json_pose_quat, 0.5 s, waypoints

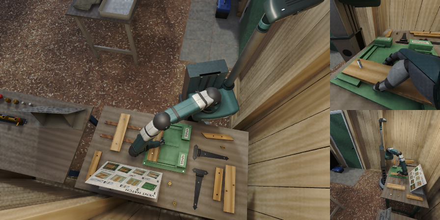R 158 -364 877, -63 24 -74, 36 93 -1, 69, tips 14 3 125, 21 84 126, 4 91 125. Base. Camera 487 -344 2198, -38 5 -92, 16 99 -1
{"arm": {"position": [0.158, -0.364, 0.877], "rotation": [0.354, -0.174, -0.917, -0.062], "gripper": 0.069, "thumb": [0.014, 0.003, 0.125], "index": [0.021, 0.084, 0.126], "middle": [0.004, 0.091, 0.125]}, "base": [0.000, 0.000, 0.000]}

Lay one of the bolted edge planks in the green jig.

{"arm": {"rotation": [0.353, -0.170, -0.918, -0.059], "gripper": 0.080, "thumb": [0.014, -0.003, 0.125], "index": [0.021, 0.092, 0.126], "middle": [0.004, 0.097, 0.126]}}
